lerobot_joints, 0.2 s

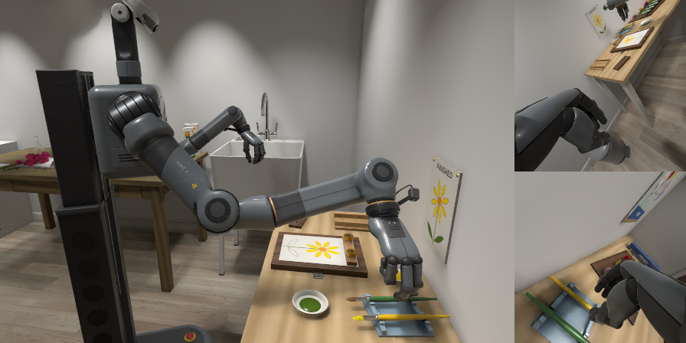R joints 30 32 1 69 -7 -103 89, 574 -542 93, 0 1 -100, -17 -99 -2, 28, tips 17 24 124, 26 69 124, 6 69 125, -13 40 66. L joints 5 34 18 115 66 -98 -38, 490 362 141, 0 -1 -100, -64 77 -1, 14, tips 16 -31 124, 25 -62 125, 6 -62 125, -14 -62 121. Torso joints 665. Base. Camera 176 -990 487, 23 93 -28, 97 -24 -2
{"right_j1.pos": 29.7, "right_j2.pos": 31.8, "right_j3.pos": 0.6, "right_j4.pos": 69.1, "right_j5.pos": -7.0, "right_j6.pos": -102.7, "right_j7.pos": 89.3, "right_grip.pos": 30, "right_thumb_x.pos": 16.6, "right_thumb_y.pos": 24.3, "right_thumb_z.pos": 124.0, "right_index_x.pos": 25.5, "right_index_y.pos": 69.0, "right_index_z.pos": 124.4, "right_middle_x.pos": 5.6, "right_middle_y.pos": 69.3, "right_middle_z.pos": 125.0, "right_ring_x.pos": -13.1, "right_ring_y.pos": 40.1, "right_ring_z.pos": 66.4, "left_j1.pos": 5.5, "left_j2.pos": 34.1, "left_j3.pos": 18.0, "left_j4.pos": 114.7, "left_j5.pos": 65.8, "left_j6.pos": -97.6, "left_j7.pos": -37.5, "left_grip.pos": 14, "left_thumb_x.pos": 16.4, "left_thumb_y.pos": -31.4, "left_thumb_z.pos": 123.9, "left_index_x.pos": 24.8, "left_index_y.pos": -61.8, "left_index_z.pos": 124.8, "left_middle_x.pos": 5.6, "left_middle_y.pos": -61.6, "left_middle_z.pos": 124.8, "left_ring_x.pos": -13.9, "left_ring_y.pos": -61.9, "left_ring_z.pos": 120.9, "t1.pos": 664.9, "forward.pos": 0.0, "left.pos": 0.0, "turn_left.pos": 0.0}

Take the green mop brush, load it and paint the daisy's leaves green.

{"right_j1.pos": 31.0, "right_j2.pos": 28.7, "right_j3.pos": -1.1, "right_j4.pos": 66.3, "right_j5.pos": -8.7, "right_j6.pos": -103.4, "right_j7.pos": 93.7, "right_grip.pos": 30, "right_thumb_x.pos": 16.7, "right_thumb_y.pos": 24.2, "right_thumb_z.pos": 124.0, "right_index_x.pos": 25.4, "right_index_y.pos": 69.0, "right_index_z.pos": 124.4, "right_middle_x.pos": 5.6, "right_middle_y.pos": 69.4, "right_middle_z.pos": 125.0, "right_ring_x.pos": -13.3, "right_ring_y.pos": 40.4, "right_ring_z.pos": 66.1, "left_j1.pos": 5.5, "left_j2.pos": 34.1, "left_j3.pos": 18.0, "left_j4.pos": 114.7, "left_j5.pos": 65.8, "left_j6.pos": -97.6, "left_j7.pos": -37.5, "left_grip.pos": 15, "left_thumb_x.pos": 16.4, "left_thumb_y.pos": -31.5, "left_thumb_z.pos": 123.9, "left_index_x.pos": 24.4, "left_index_y.pos": -61.8, "left_index_z.pos": 124.8, "left_middle_x.pos": 5.6, "left_middle_y.pos": -61.5, "left_middle_z.pos": 124.8, "left_ring_x.pos": -14.3, "left_ring_y.pos": -62.5, "left_ring_z.pos": 120.8, "t1.pos": 664.9, "forward.pos": 0.0, "left.pos": 0.0, "turn_left.pos": 0.0}
